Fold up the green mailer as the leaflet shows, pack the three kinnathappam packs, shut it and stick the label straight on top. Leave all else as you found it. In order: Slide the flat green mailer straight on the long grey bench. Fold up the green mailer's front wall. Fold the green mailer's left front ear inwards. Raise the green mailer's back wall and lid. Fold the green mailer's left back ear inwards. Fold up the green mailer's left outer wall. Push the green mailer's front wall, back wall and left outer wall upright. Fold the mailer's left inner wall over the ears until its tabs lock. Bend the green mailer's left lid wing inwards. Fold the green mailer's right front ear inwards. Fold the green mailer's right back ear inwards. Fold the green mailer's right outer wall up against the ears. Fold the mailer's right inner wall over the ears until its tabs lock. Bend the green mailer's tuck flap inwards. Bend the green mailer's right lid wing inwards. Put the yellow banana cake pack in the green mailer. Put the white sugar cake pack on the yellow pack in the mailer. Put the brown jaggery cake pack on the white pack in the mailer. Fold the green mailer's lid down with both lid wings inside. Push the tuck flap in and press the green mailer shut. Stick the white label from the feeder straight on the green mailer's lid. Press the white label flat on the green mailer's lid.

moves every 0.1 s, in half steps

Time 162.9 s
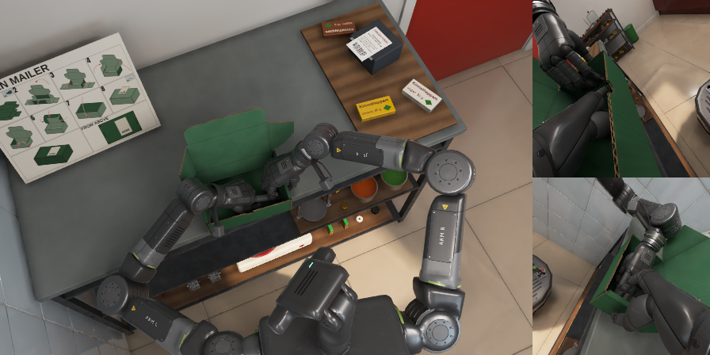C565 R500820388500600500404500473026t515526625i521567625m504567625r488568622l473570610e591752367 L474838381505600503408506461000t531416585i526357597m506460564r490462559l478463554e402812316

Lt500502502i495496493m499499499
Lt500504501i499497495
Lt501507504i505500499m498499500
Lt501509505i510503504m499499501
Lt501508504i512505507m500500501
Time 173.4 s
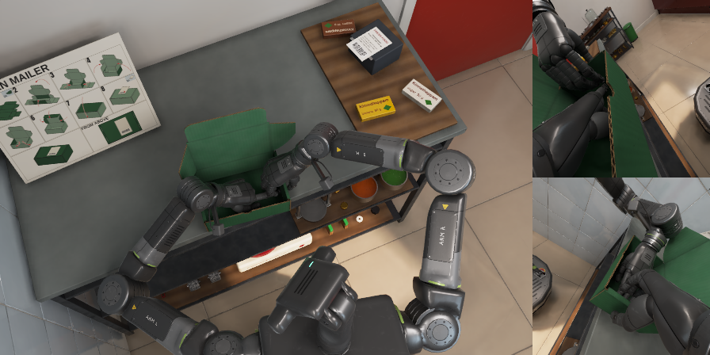C565 R500820389500600500404500473026t515526625i521567625m504567625r488568622l473570610e591752367 L474837381504600502408504461000t531419586i518351589m504460566r490463559l478463554e402812316

Lt500507503i513498496m501501497
Lt500503500i513499498m502499498
L503506497t500499495i513501500
L503510497499502502500t500495491i511501500
Lt500492489i503503503
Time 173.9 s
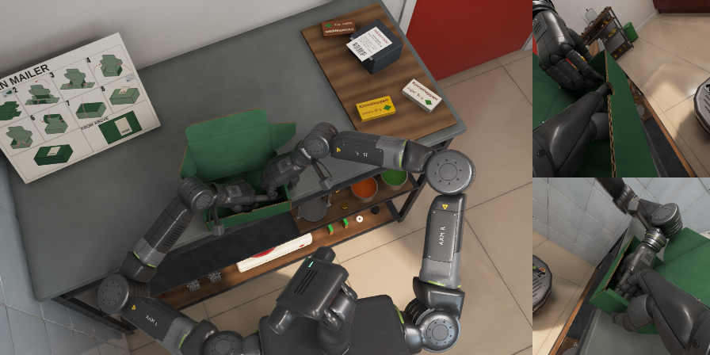C565 R500820389500600500404500473026t515526625i521567625m504567625r488568622l473570610e591752367 L474837381504600502408504461000t531421581i537351589m506460564r490462559l478463554e402812316

L503506497t500492493i493503506m500499500
Lt500497505i486506509
L503506497499500502500t500501511i486510512m499498501
Lt500503511i487509509m499498502
Lt500502507i488509508m499499503
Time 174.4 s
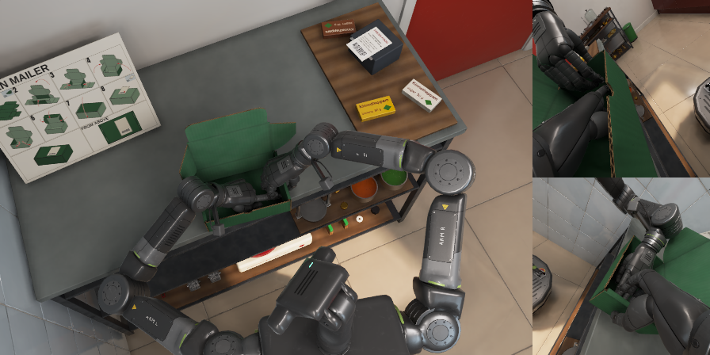C565 R500820388500600500404500473026t515526625i521567625m504567625r488568622l473570610e591752367 L474837381504600502408505462000t531416584i525356597m505459564r490462559l478463554e402813317

Li491508507m500500503
Lt500501502i497507507m500501502
L502498499500500500500t500503499i504506506m501502499
Lt501506502i511505505m502503497
Li512503503
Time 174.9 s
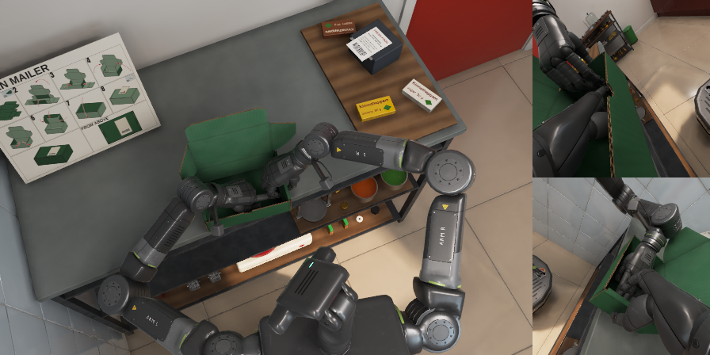C565 R500820389500600500404500473026t515526625i521567625m504567625r488568622l473570610e591752367 L475837381506600503408507462000t531419586i523359599m506461565r490462559l478463554e402813316

Lt500500499i513500499m500500498
Lt499497494i511498496m499498500
L501504496499500504500t499495490i506496495
R503498497 L499506496498500507500t499495492i497497497
L499506496498500507500t500498502i487498500
